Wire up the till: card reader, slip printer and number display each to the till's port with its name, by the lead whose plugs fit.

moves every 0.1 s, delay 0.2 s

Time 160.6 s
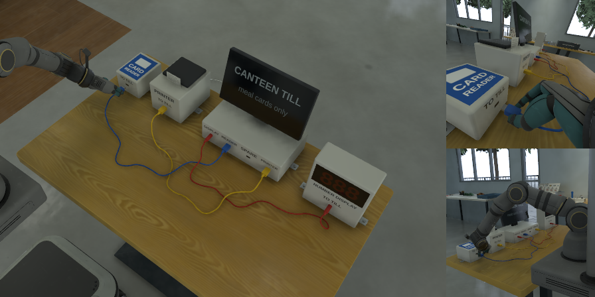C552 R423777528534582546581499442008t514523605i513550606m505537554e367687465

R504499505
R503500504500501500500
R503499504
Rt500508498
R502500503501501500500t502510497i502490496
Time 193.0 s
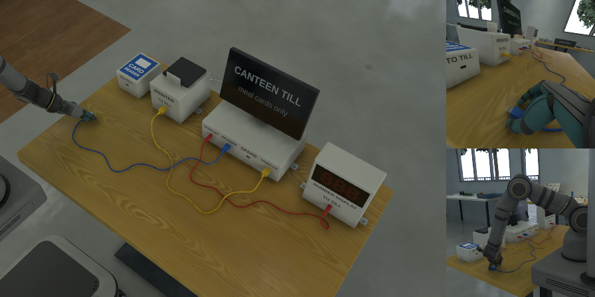C552 R399786507533582547582500443021t513516604i513562606m506537562e350680463

R491476484500499500500t500497500
R486471477499497501500
R484473473499495501500
R485481473498494501500
R491494483498495501500
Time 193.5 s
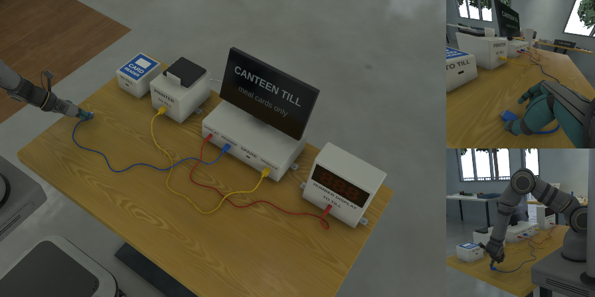C552 R396779503532582548583500444027t513512604i513566606m506537562e349673458

R498504495
R503507503
R504506504
R502503503
hold
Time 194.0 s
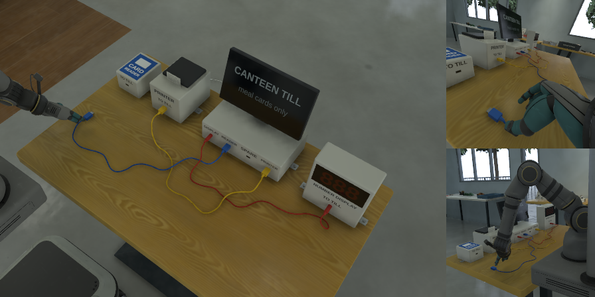C552 R392776496528583548586500449027t513512604i513566606m506537562e348668453

hold
hold
R503505504500503500500t500504500i500497499
R505510510500507500500t500506500i500495500
R507517516500510500500i500495500
